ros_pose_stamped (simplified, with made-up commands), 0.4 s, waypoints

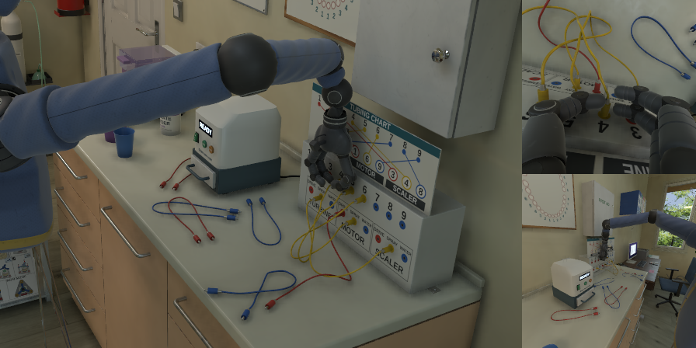R 875 -227 1062, 4 2 -100, -35 94 0, 12, tips 0 -17 157, 15 17 160, -15 17 160. Base. Camera 79 -1747 1909, 33 84 -44, 94 -34 5
pose: {position: {x: 0.8751, y: -0.2273, z: 1.0623}, orientation: {x: -0.178, y: 0.984, z: 0.006, w: 0.023}}
gripper: {position: 0.0115}
thumb: {thumb_x: 0.0000, thumb_y: -0.0169, thumb_z: 0.1571}
index: {index_x: 0.0152, index_y: 0.0172, index_z: 0.1601}
middle: {middle_x: -0.0152, middle_y: 0.0172, middle_z: 0.1599}
base: {forward: 0.0000, left: 0.0000, turn_left: 0.000}

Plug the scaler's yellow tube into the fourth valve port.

pose: {position: {x: 0.8769, y: -0.2290, z: 1.0653}, orientation: {x: -0.179, y: 0.984, z: 0.007, w: 0.024}}
gripper: {position: 0.0173}
thumb: {thumb_x: 0.0000, thumb_y: -0.0226, thumb_z: 0.1597}
index: {index_x: 0.0152, index_y: 0.0177, index_z: 0.1604}
middle: {middle_x: -0.0152, middle_y: 0.0170, middle_z: 0.1600}
base: {forward: 0.0003, left: 0.0000, turn_left: 0.001}
